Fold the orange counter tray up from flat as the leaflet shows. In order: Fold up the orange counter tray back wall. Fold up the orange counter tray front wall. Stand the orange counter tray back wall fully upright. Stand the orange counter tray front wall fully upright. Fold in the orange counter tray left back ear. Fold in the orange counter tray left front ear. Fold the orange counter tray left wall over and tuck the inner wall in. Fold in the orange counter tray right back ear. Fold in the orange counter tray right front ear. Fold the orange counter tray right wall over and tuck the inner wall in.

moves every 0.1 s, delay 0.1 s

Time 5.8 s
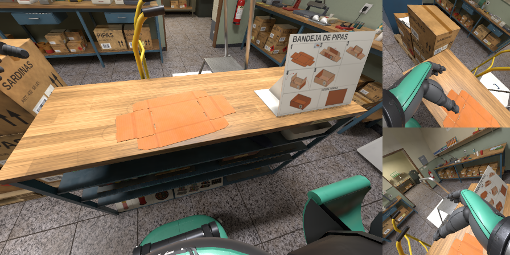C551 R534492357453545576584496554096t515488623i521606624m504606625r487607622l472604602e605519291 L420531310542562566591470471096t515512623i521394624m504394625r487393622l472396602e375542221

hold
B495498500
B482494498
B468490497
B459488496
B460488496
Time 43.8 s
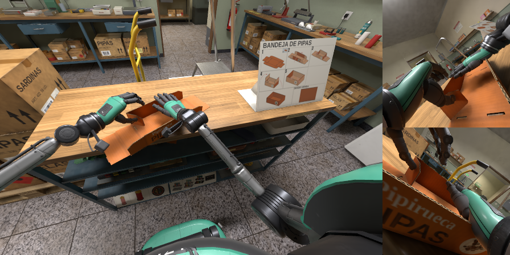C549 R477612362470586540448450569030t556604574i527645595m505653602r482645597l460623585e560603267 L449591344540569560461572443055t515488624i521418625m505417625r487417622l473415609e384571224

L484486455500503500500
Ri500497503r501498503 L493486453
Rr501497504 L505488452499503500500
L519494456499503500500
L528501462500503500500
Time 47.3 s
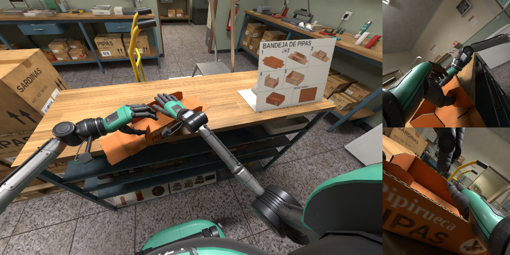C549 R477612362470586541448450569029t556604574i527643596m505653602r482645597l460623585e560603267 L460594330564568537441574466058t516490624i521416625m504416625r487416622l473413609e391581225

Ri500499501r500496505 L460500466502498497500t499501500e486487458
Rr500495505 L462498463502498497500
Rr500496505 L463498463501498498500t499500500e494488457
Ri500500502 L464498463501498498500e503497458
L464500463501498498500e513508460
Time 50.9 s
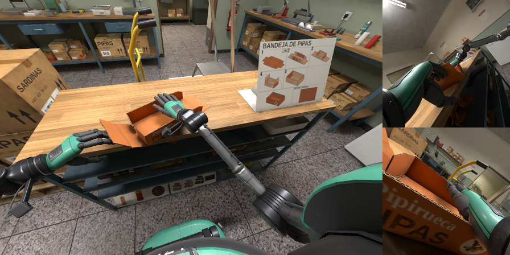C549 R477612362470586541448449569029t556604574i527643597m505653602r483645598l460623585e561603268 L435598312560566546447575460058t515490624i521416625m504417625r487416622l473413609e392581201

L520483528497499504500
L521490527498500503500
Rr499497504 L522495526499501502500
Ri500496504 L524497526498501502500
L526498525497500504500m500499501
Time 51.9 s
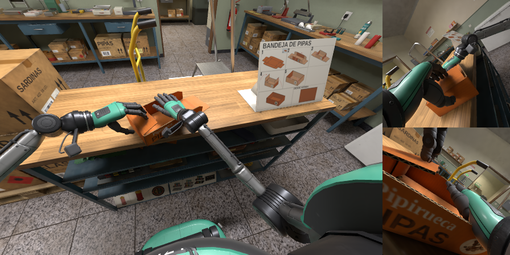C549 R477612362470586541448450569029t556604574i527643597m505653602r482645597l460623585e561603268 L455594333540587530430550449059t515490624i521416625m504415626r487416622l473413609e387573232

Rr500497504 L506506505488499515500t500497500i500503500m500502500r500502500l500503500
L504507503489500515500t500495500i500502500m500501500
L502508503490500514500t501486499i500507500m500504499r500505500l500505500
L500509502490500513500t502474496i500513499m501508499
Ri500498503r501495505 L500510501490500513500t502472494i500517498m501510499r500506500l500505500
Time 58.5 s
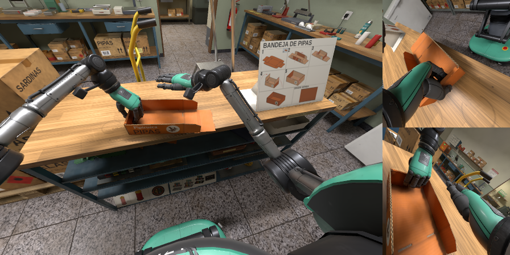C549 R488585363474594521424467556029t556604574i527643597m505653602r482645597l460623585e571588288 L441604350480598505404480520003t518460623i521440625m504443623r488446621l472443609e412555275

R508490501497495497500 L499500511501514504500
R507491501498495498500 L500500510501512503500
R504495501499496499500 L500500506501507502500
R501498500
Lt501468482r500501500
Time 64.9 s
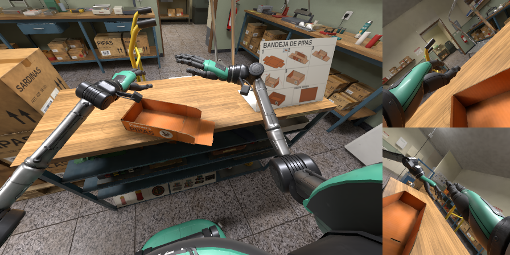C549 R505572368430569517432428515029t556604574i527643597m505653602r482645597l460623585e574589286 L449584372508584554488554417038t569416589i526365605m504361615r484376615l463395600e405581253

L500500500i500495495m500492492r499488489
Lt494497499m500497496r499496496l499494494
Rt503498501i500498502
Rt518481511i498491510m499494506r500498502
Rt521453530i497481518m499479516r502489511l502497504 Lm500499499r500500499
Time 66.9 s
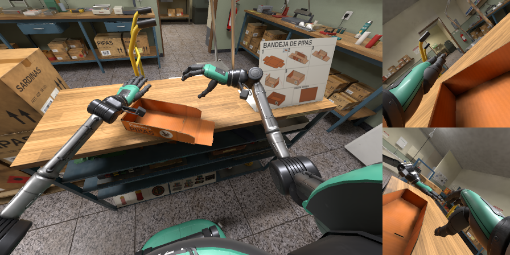C549 R506577368430569516432428515083t515498625i521594625m504597625r488597622l472597606e574591284 L448602372508584554488554417030t556396574i527356597m504347602r482355597l460377586e409587248

R502508500t500506501i500497501m500497500 L499521500
R501506500t500498500i500502500m500498500 L500519500
L500519500
Rt500497499 L500520501
L499518501
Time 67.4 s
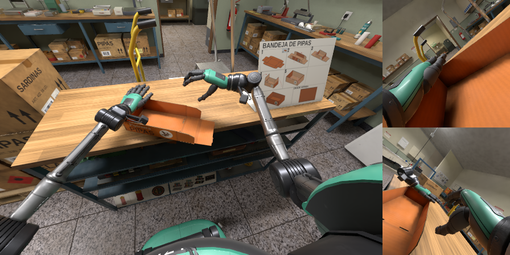C549 R506580368430570516432428514079t515500625i521594626m504594625r488596622l472596606e573591284 L448609373507586551487552415030t556396574i527356597m504347602r482355597l460377586e409587250

hold
hold
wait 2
Lt499500500
R499501503
R499501504 Lt499499500
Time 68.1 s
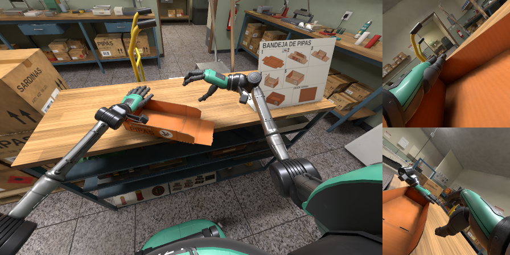C549 R506580368430570516432428514080t515499624i521594626m504594625r488596622l472596606e573591284 L448610372506587549486549414030t555396574i527356597m504347602r482355597l460377586e409586250

hold
Lt501500500
hold
Rt500501500i500501500
R499503502t500507500i500495500m500494500r500495500l500495502 L501504503
R499507501t500512500i500490500m500488500r500489500l500490503 L503489502e502505494
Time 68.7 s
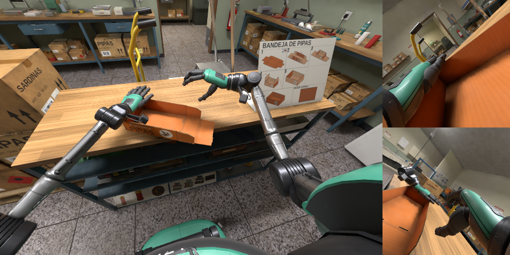C549 R506581368430570516432428514078t515501624i521594626m504593625r488595622l472596607e573591284 L448610372506587548486549414029t556396574i527356597m504347602r482355597l460377586e409586250

R499510499i500490500r500489500l500490502 L509482492
R499511497t500505500i500497500m500495500r500496500l500493501 L516486476505499499500
R500512495t500502500i500497500m500498500r500497500 L521497463
R500513495t500507500i500497500m500498500 L522501461500500500500
R499513497t500501500i500499500m500499500 L517508471
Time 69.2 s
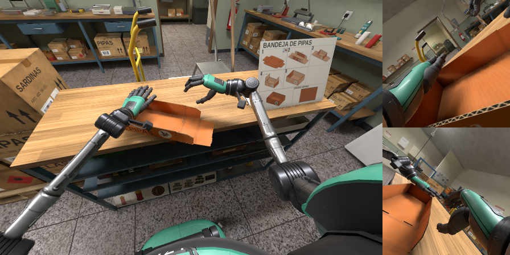C549 R506587367430570516432428514057t515512624i521583626m504583625r488584622l472585609e573593281 L456606359507585553487553416029t556396574i527356597m504347602r482355597l460377586e409592240

R499512498t500505500i500498500m500498500 L508517487498500500500
R500510499t500497500i500499500m500501500 L502521497
R500508499t500498500 L500517500
R500505499m500501500 L501510499
L500508499i500499499
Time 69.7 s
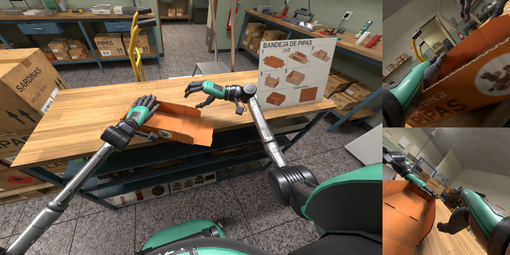C549 R506591366430570516432428514055t515512624i521582626m504583625r488583622l472585609e572595279 L458612356507586551487552415030t556396574i526356596m504347602r482355596l460377586e411595236

R499502497 L500507500r501501502
R497503493 Li501500500r501501502
R495502486500502500500
R494500480500505500500 Li501501501r501502503
R490500478500506501500
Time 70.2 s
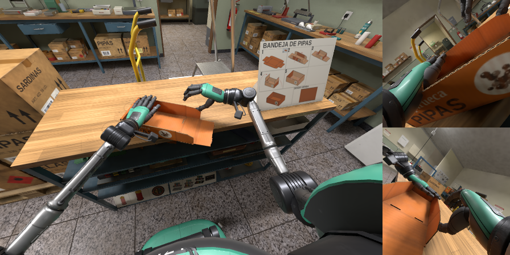C549 R504592360431570519432428517056t514512624i521582626m504583625r488583622l472585609e574598273 L458613356507586550487551415030t556396574i527355595m504347602r482354596l460377586e411594237

R484502480500506501500 Lr500501502
R478503486499506500500 Li500502501r500502502
R475503493499507500500t502499500 Li500502502
R475502500500507500500 Li500503503r500503503
R476501506500507500500t502500500 Li500503503r500502502
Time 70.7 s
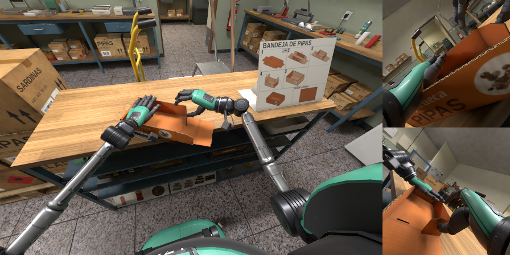C549 R493593354433570527435428525057t514511624i521582626m504583625r488583622l472585609e571602265 L458612356507586551487552415030t556396574i527356596m504347602r483355597l460377586e411595237

R478500511500507500500t502500500 Lr500503503
R481500515500506501500 Li500503503r500501501
R486499518501506501500 Li500501502
R491500520500506500500t501502501 Lr500501500
R496500517500504500500 Lr500501500
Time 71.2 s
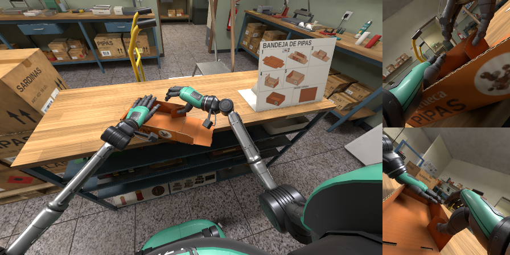C549 R485593363437570534438428532058t517510624i521582626m504583625r488583622l472585609e564602269 L458612356507585552487552416029t556396574i527357597m504347602r482355598l460377586e411595236

R498500509500502500500t499503500 Li500502502r500501499
R502500494 Lr500500498
R506499478501499500500 Lr500499497
R517496471501498500500t497502500 Lr500498496
R531492472500497500500t498501500 Lr500499496
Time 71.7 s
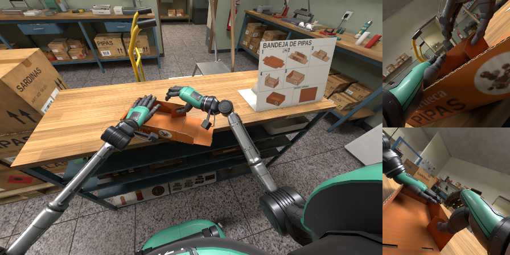C549 R488592357437569535439428532055t516512624i521582626m504583625r488583622l472585609e568603264 L458612356507585551487552415029t556396574i527357597m504347602r482354597l460377586e411595236

R539489473t499499500 Lr500498495
R539486471499497500500 Lr500497494
R532486465 Lr500500501
R524487459500497500500e520497465 Lr500502504
R512492454500497500500e513498460 Lr500502504
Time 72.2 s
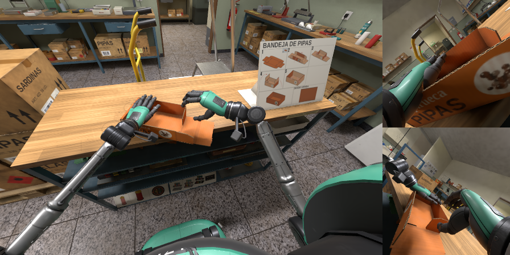C549 R505585339435569532438428530056t515512624i521582626m504583625r488583622l472585609e582602248 L458613356507586551487551415030t556396574i527356596m504347602r482353594l460377586e411595237

R500498451499497500500e508497458 Lr500502503
R488506457499497500500e502498463
R479514469499497500500 Li500503504
R478518485500497500500
R481517500500497500500
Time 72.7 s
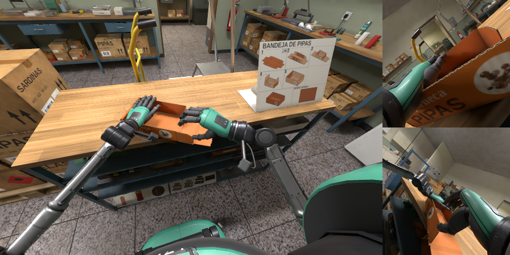C549 R499589320434569529436428527056t515512624i521582626m504583625r488583622l472585609e582602233 L458613356507586551487551415030t556396574i527356596m504347602r482354596l460377586e411595237

R488512506
R495506504
Lr500502502
hold
hold
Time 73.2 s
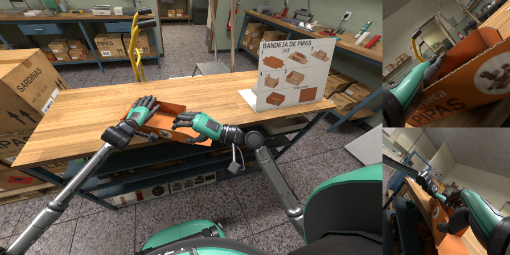C549 R496592321434569528436428526056t515512624i521582626m504583625r488583622l472585609e580603234 L458613356507586551487552415030t556396574i527356596m504347602r482355597l460377586e411595237

Lr501502502
Li501504504
R500500500
Lr500502502
hold
Lr500502503
Lr500503503
R500500502 Lr500502503
R501501507
R501502513500499500500
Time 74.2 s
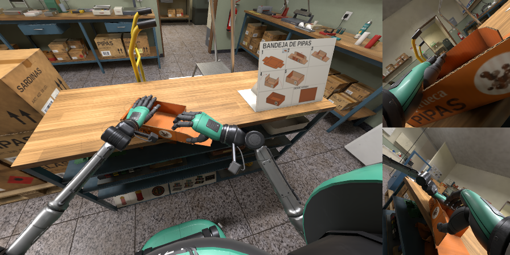C549 R496592322434569528436428526056t515512624i521582626m504583625r488583622l472585609e580603235 L458612356507586551487552415029t556396574i527357597m504347602r482355597l460377586e411595237

R502501519500495500500 Li500503503
R502500524500492500500 Lr500501501
R497500526500491500500
R490501524500491499500 Li500503504
R483502519500491499500 Lr500502502
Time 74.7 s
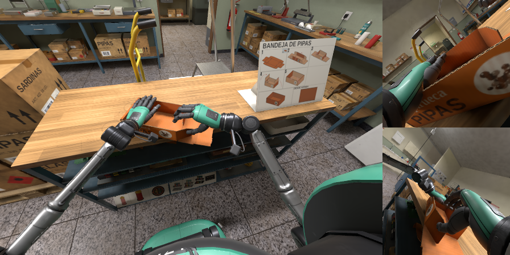C549 R495593333431569519433428517056t516511625i521582626m504583625r488583622l472585609e579603252 L458613356507586551487552415029t556396574i527357597m504347602r482354597l460377586e411595237

R479502514500491500500 Lr500503503
R476502508500491500500t498500500
R475501502500491500500
R476500496500491500500
R479499492500492500500
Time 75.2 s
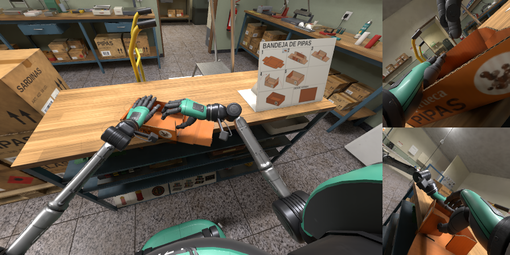C549 R483593336429570507430428506057t513511624i521582626m504583625r488583622l472585609e572602265 L458612356507585551487552415029t556396574i527357597m504347602r482355597l460377586e411595236

R483500489500493500500t501500500 Li500503503
R486500487500493500500t502501500
R492500491
R499500500t502500500i500502500m500501500r500501500l500502500 Lr501502502
R510501513499501502500
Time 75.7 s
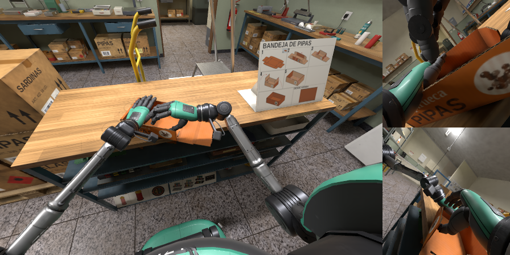C549 R478593331429570501430429499058t513510624i521582626m504583625r488583622l472585609e570602267 L458612356507586551487552415029t556396574i527357597m504347602r482355597l460377586e411595236

R522502521500502503500t503500500
R536502517500503503500 Lr500502503
R546502508500503502500t501500500
R551501497500502502500t499500500
R551499490500502503500
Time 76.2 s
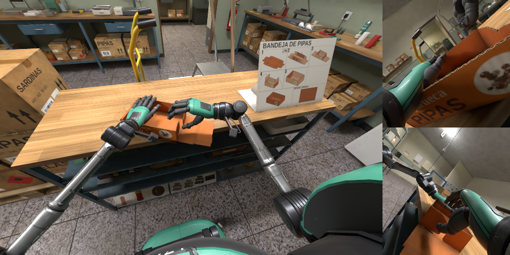C549 R497594337425566504434425502059t516510624i521584626m504584625r488584622l472587609e577601263 L458612356507586551487552415029t556396574i527357597m504347602r482355597l460377586e411595236

R551498486500502503500 Lr500502502
R551498485500502502500
R551498485500502502500
R550500486500502502500
R549510488499502502500
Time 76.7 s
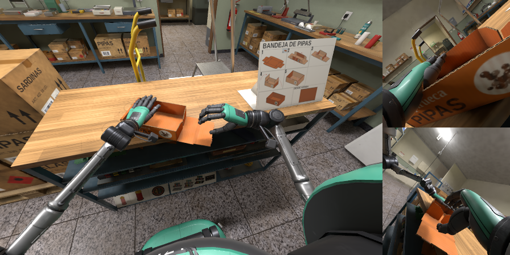C549 R524592329422562508438422504059t515510624i521584626m504584625r488584622l472587609e587599248 L458612356507586551487552415029t556396574i527357597m504347602r482355597l460377586e411595237

R544521490499502503500
R534535494500502503500 Li501502503
R522546498500502502500
R511551502499502502500 Li501503503r500503503
R504549504500502502500 Li500504504
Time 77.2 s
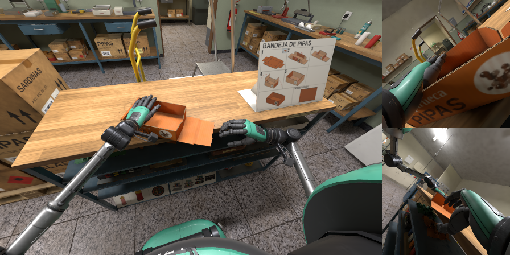C549 R540611326420558512442419507059t515510624i521584626m504584625r488584622l472587609e586600241 L458612356507586551487552415030t556396574i527356597m504347602r482355597l460377586e411595237

R499542504500502502500
R497532503500502502500 Li500503503
R497518502 Lr501502502
hold
Li500502503
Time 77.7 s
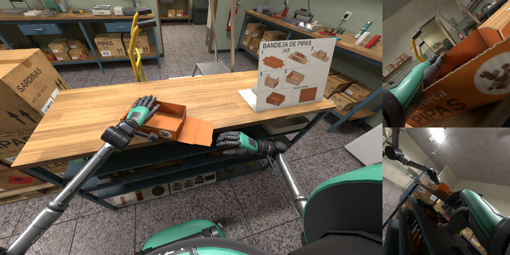C549 R539625327418555514445417508059t515510624i521584626m504584625r488584622l472587609e582602243 L458612356507586551487552415029t556396574i527357597m504347602r483355597l460377586e411595236

Lr500503503
R497500501
R485501504500501500500 Li501502502r500503504
R474500505 Lr500502503
R477490505500501499500 Li501501501r500503504
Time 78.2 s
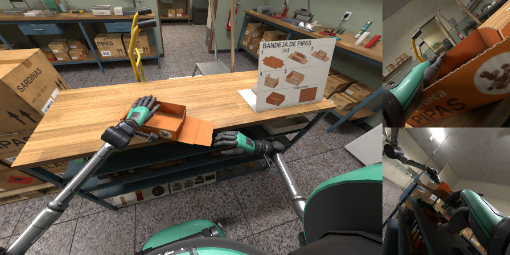C549 R533625328418556515445417509059t515510624i521584626m504584625r488584622l472587609e579603243 L458613356507586551487552415030t556396574i527356597m504347602r482355597l460377586e411595236

R486479503499501497500 Li500503503r500503503
R491467502499500496500 Li500503503
R491458502499500496500
R486457505499500496500m500501500
R480460507499500495500
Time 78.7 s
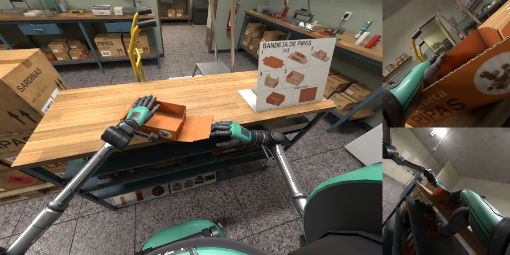C549 R527608330422561514440421510058t515510624i521584626m504583625r488584622l472587609e582602242 L458612356507586551487552415029t556396574i527357597m504347602r482355597l460377586e411595237

R474465509500500494500m500502500e507497515
R470470511500501494500e505496520
R469478512499501495500 Lr501502503
R468485512499500496500
R469492512499499497500m499502500
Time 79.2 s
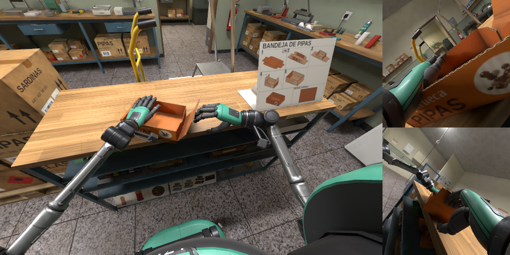C549 R512594335429569513432428512059t515510624i521584626m504584625r488584622l472587609e583601253 L458613356507586551487552415029t556396574i527357597m504347602r483355597l460377586e411595237

R468495512500499497500 Li500502503
R466497510500499497500 Lr500502502
R465498509499500495500
R469499507498500490500 Li500502502
R475502505498500486500 Li500501501r500503503
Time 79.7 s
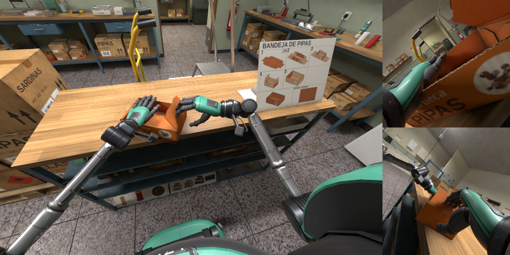C549 R495592340436576510425435512058t515510624i521583626m503582624r488584622l472587609e578599266 L458613356507586551487552415030t556396574i527356597m504347602r482355597l460377586e411595237

R482504504498500483500
R488505503497500481500 Li500503503
R492506503497501481500m501502501 Li500503503
R493507502497501482500t500503500i500498500m501498501r500497500l500497500
R495507501498500482500t500505500m500499500
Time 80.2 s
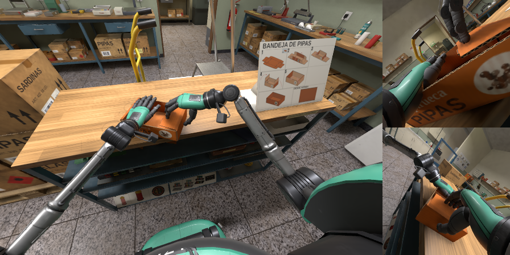C549 R490596341464593506408463515059t515510624i521583626m504585625r488584622l472586609e578593279 L458613356507586551487552415029t556396574i527357597m504347602r482355597l460377586e411595237

R498508501498500483500t501515498i500494499m500495499r500496500l500495500
R499509501497500484500t502527495i500487498m500491498r500496500
R499510501497500484500t502528494i500484498m500490499r500495500l500495500
R499510501498500483500t501515497i500489499m500494500
R498511501498500483500t500516497i499488499m500493500r500493500l500493500
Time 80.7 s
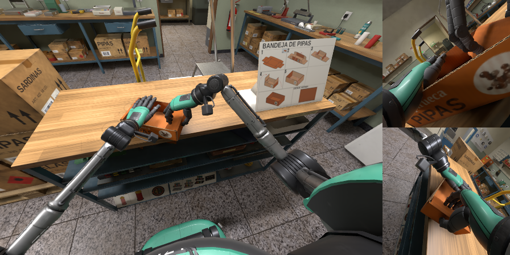C549 R491600341494600502401494516032t516528622i521574625m504575624r488577622l472579609e574587289 L458613356507586551487552415029t556396574i527357597m504347602r482355597l460377586e411595237

R498513501497500484500t500515496i499488498m500494499r500493500l500493500
R498511501497500486500t501517496i499489498m500493499r500493500l500494500
R498507501499500491500t501518494i500492498m500494499r500495500l500495500
Rt501512497i500497500m500497500r500496500l500496500
Rt500507499i500500501m500500501
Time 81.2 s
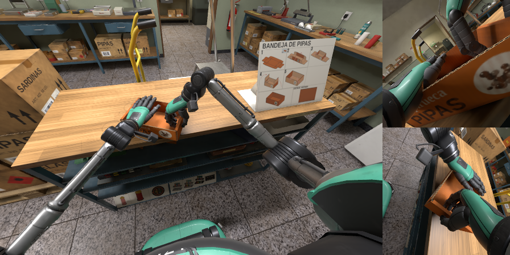C549 R492603341514599499402514517019t516532622i521565624m504566623r488568622l472570609e570583294 L458613356507586551487552415029t556396574i527357597m504347602r482355597l460377586e411595237

R498504501t499503500i500501501m500502501 Lr501502503
R499505501t500506499
R502506501499499498500t501519494i500493498m500497499
R504505501499499497500t502526490i500488497m500495499 Lr500502502
R503505501500500500500t502527489i500484495m500492498r500499500l500499500 Li500503503
